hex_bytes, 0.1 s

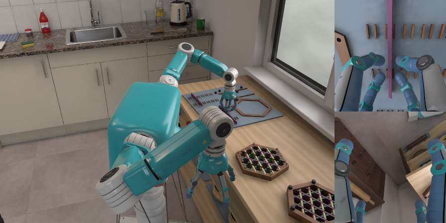R 108 630 640, 0 100 0, 90 0 43, 126, tips 0 -73 123, 72 0 123, 0 72 123, -72 0 123. L 334 914 1559, 1 100 -1, -43 0 -90, 27, tips 0 20 123, 20 0 123, 0 -20 123, -20 0 123. Base. Camera 974, -1 51 86, 100 3 0

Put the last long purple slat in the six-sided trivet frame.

8008008008008008000008008008008008008008008008008008008007FF809837800800800C9F800800800800800800800800800800800800800800800
